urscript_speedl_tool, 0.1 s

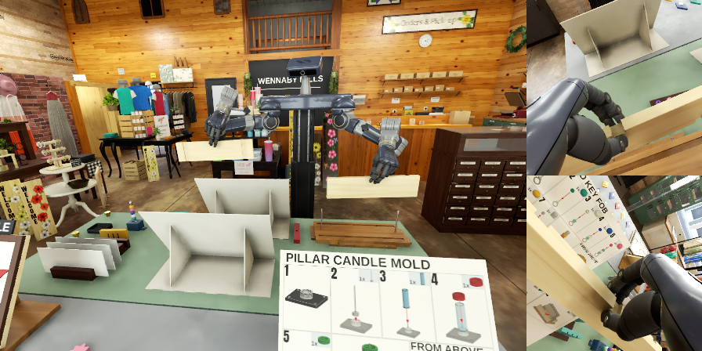R -221 180 1067, -34 94 3, -10 0 -100, 12, tips 15 32 124, 24 59 126, 6 59 125, -10 43 56, -22 42 51. L 416 312 899, -35 94 3, 9 0 100, 12, tips 15 -31 124, 24 -59 125, 6 -58 125, -10 -43 56, -22 -42 50. Base. Camera 1446, -1 30 95, 100 3 0

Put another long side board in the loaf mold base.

speedl(in_tool([0.000, 0.000, 0.000, 0.00, 0.00, 0.00]), a=5) # right
rq_move(255) # right
set_thumb([0.000, 0.000, 0.000]) # right
set_index([0.000, 0.000, 0.000]) # right
set_middle([0.000, 0.000, 0.000]) # right
set_ring([0.000, 0.000, 0.000]) # right
set_little([0.000, 0.000, 0.000]) # right
speedl(in_tool([0.000, 0.000, 0.000, 0.00, 0.00, 0.00]), a=5) # left
rq_move(255) # left
set_thumb([0.000, 0.000, 0.000]) # left
set_index([0.000, 0.000, 0.000]) # left
set_middle([0.000, 0.000, 0.000]) # left
set_ring([0.000, 0.000, 0.000]) # left
set_little([0.000, 0.000, 0.000]) # left
set_base([-0.011, 0.138, -0.07])
